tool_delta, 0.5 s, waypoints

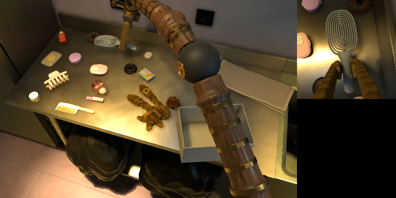R -155 1002 1089, -23 97 7, 29 0 96, 25. Camera 1088, -2 81 59, 100 3 0

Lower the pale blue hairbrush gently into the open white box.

R385416392503499491475
